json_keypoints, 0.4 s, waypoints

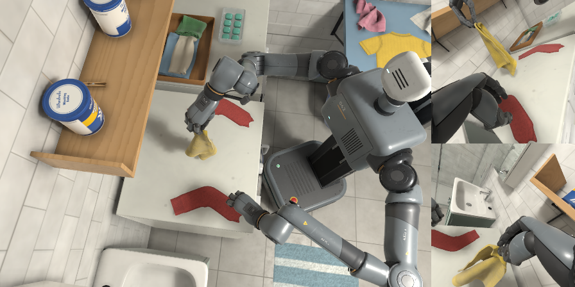R 609 -154 1196, 8 4 -100, 92 38 9, 0, tips 17 44 121, 24 58 124, 6 57 124, -13 52 121. L 551 100 995, 10 -16 -98, -45 87 -19, 29, tips 17 -24 124, 26 -70 124, 6 -70 124, -15 -70 121. Base. Camera 692 213 2095, -11 -31 -94, -94 34 0
{"right": {"points": [599.3, -159.5, 1315.8, 600.0, -158.2, 1195.4, 618.5, -150.7, 1197.2], "thumb": [17.3, 44.4, 121.1], "index": [24.5, 57.6, 124.3], "middle": [5.6, 56.9, 124.3], "ring": [-13.0, 51.9, 121.3]}, "left": {"points": [539.6, 119.3, 1112.5, 539.8, 121.3, 990.0, 562.2, 78.4, 999.2], "thumb": [16.6, -24.0, 123.5], "index": [25.6, -69.7, 124.4], "middle": [5.6, -69.9, 124.4], "ring": [-14.6, -69.9, 121.2]}, "base": [0.0, 0.0, 0.000]}

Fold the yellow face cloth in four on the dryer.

{"right": {"points": [599.8, -160.3, 1315.6, 600.5, -159.0, 1195.2, 618.9, -151.5, 1197.0], "thumb": [20.1, 66.4, 109.8], "index": [23.5, 40.9, 117.2], "middle": [5.6, 48.4, 120.8], "ring": [-13.1, 51.8, 121.3]}, "left": {"points": [539.2, 118.6, 1112.7, 539.7, 120.6, 990.2, 562.2, 77.5, 999.5], "thumb": [16.7, -23.7, 123.5], "index": [25.4, -69.4, 124.4], "middle": [5.6, -69.5, 124.4], "ring": [-14.4, -69.4, 121.2]}, "base": [0.0, 0.0, -0.001]}
